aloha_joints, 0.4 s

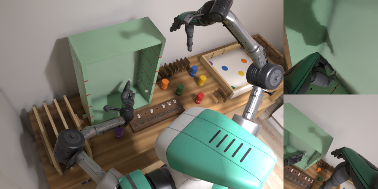R joints 156 37 -91 77 -77 103 -138, 467 -169 557, 0 0 -100, 100 0 0, 96, tips 15 -12 123, 21 106 124, 4 106 125, -13 107 122, -28 104 102. L joints 105 29 -120 107 -13 -47 -79, 616 -41 162, 71 -59 38, -45 3 89, 2, tips 15 -34 124, 16 -58 126, 6 -44 68, -10 -41 61, -22 -40 55. Torso joints 193. Base. Camera -32 327 1126, 47 -34 -81, -46 -88 10
[1.839, 0.505, -2.100, 1.863, -0.221, -0.818, -1.371, 0.02, 0.015, -0.034, 0.124, 0.016, -0.058, 0.126, 0.006, -0.044, 0.068, -0.010, -0.041, 0.061, -0.022, -0.040, 0.055, 2.731, 0.646, -1.590, 1.348, -1.352, 1.800, -2.416, 1.00, 0.015, -0.012, 0.123, 0.021, 0.106, 0.124, 0.004, 0.106, 0.125, -0.013, 0.107, 0.122, -0.028, 0.104, 0.102, 0.193, 0.000, 0.000, 0.000]

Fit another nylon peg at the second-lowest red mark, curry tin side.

[1.873, 0.513, -2.167, 1.803, -0.471, -0.752, -1.412, 0.00, 0.016, -0.039, 0.123, 0.016, -0.053, 0.124, 0.006, -0.044, 0.068, -0.010, -0.041, 0.061, -0.021, -0.040, 0.055, 2.735, 0.642, -1.588, 1.341, -1.352, 1.804, -2.419, 1.00, 0.015, -0.012, 0.123, 0.021, 0.106, 0.124, 0.004, 0.106, 0.125, -0.013, 0.107, 0.122, -0.028, 0.104, 0.102, 0.192, 0.000, 0.000, 0.000]
